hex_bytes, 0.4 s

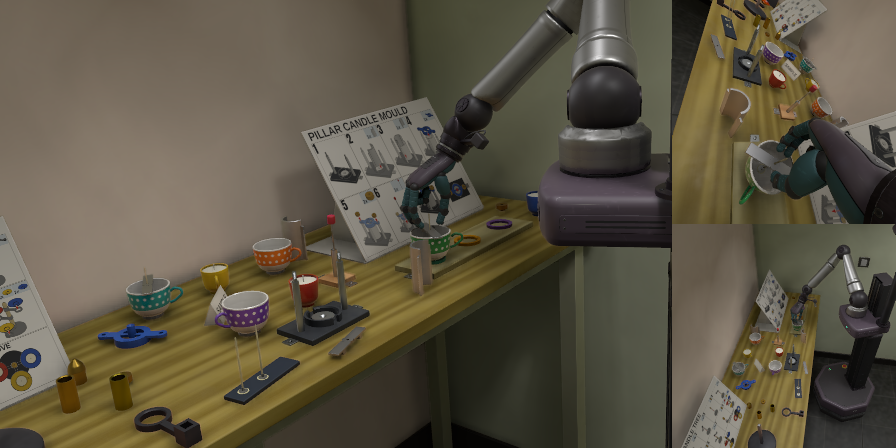R 143 489 1571, 0 100 0, -98 0 -20, 29, tips 15 25 124, 24 69 125, 6 69 125, -10 40 66, -21 39 60. Base. Camera 590, -3 29 96, 99 10 0

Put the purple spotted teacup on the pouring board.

80280C734800800800B1B800800800800800800800800800800800800800800800800800800
